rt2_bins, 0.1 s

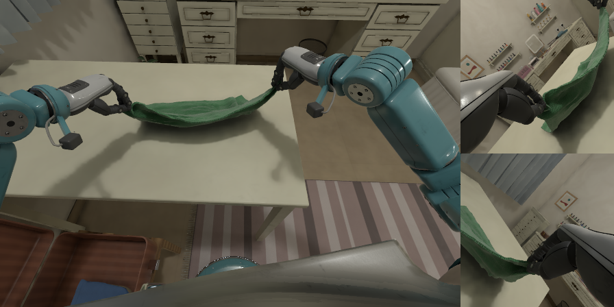R 547 -201 961, 43 16 -89, 83 33 46, 0, tips 15 38 125, 21 50 126, 4 47 124. L 549 187 936, 32 -19 -93, -79 49 -37, 0, tips 15 -50 120, 22 -54 124, 3 -52 123. Base. Head -10 58. Camera 164 -12 1279, 52 -9 -85, -17 -99 0

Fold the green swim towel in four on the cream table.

0 127 129 132 128 126 127 255 128 128 128 128 128 128 128 128 128 127 129 135 125 124 132 255 128 128 128 128 128 128 128 128 128 128 128 128 128 128
